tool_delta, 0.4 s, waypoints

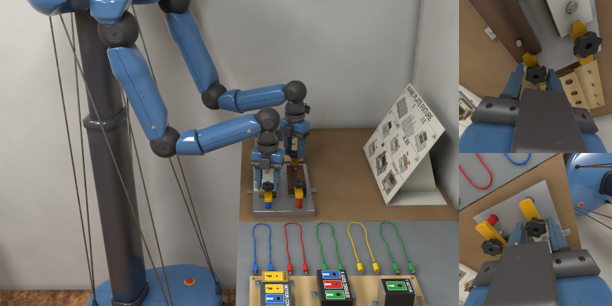R 92 882 1571, 0 100 0, -96 0 28, 45. L 195 869 1771, 0 100 0, -72 0 69, 45. Base. Camera 964, -1 44 90, 100 3 0

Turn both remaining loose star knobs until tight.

R500501500500500405500 L500501500500500403500 B500500500
